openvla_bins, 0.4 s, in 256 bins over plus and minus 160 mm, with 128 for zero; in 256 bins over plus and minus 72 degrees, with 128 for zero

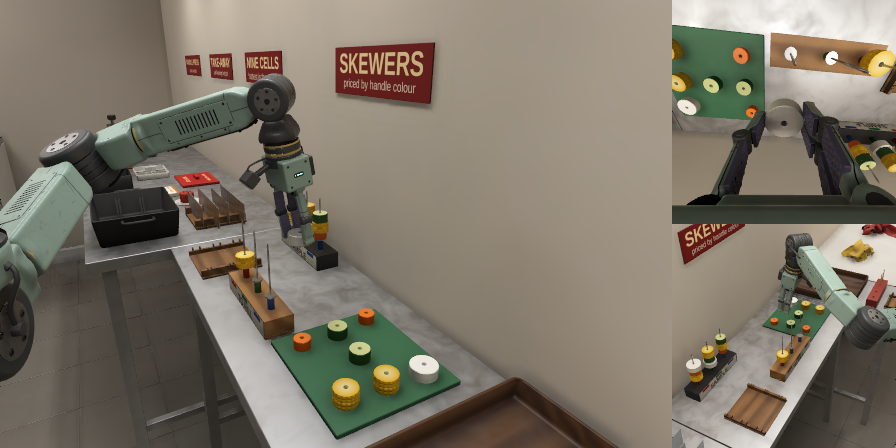R -69 12 819, 15 89 43, -56 -29 78, 46. Camera 489, 0 -94 -35

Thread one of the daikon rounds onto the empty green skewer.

73 105 148 128 128 128 86
